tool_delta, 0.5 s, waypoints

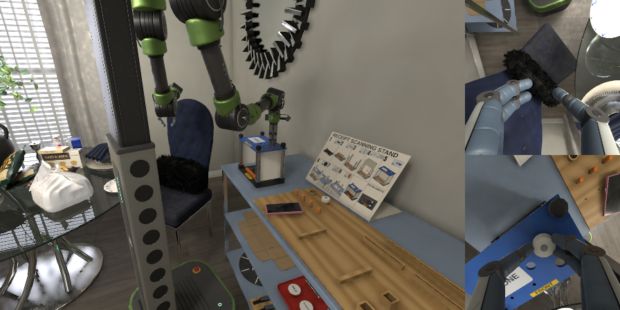R 210 342 1168, -2 100 -8, -20 -8 -98, 26, tips 0 -21 144, 12 22 146, -12 22 146. L -444 328 1524, 0 100 0, -97 0 -23, 32, tips 0 25 145, 12 -25 146, -12 -25 147. Base. Camera 582, -1 34 94, 100 2 0

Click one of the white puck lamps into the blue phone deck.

R500499515500500500485t500523490i500478491m500479492 L500500500500500500501t500500500i500500500m500499500 B500500500
